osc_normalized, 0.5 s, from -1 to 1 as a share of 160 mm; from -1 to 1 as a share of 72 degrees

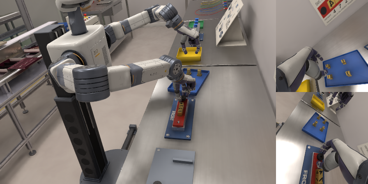R 522 -84 57, 2 -2 -100, 37 93 -1, 32, tips 15 23 124, 24 70 125, 6 70 125, -10 40 66, -21 39 60. L 541 177 161, 0 0 -100, -100 1 0, 22, tips 15 -21 124, 15 -73 125, 6 -43 74, -10 -40 66, -21 -39 60. Base. Camera 639 -942 612, -30 81 -51, 95 27 -14

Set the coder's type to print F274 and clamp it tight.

[0.006, 0.001, 0.002, -0.019, 0.010, 0.682, 0.34, 0.000, 0.000, 0.000, 0.000, 0.000, 0.000, 0.000, 0.000, 0.000, 0.000, 0.000, 0.000, 0.000, 0.000, 0.000, 0.000, 0.000, 0.000, 0.000, 0.000, 0.000, 0.55, 0.000, 0.000, 0.000, 0.000, 0.000, 0.000, 0.000, 0.000, 0.000, 0.000, 0.000, 0.000, 0.000, 0.000, 0.000, 0.000, 0.000, 0.000]
